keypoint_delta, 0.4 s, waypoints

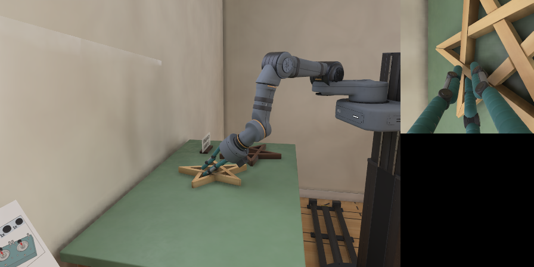R 14 452 1187, -63 67 41, 75 38 53, 19. Base. Camera 486, -1 24 97, 100 3 0

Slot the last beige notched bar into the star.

R500504500515506510486492490 B500500500
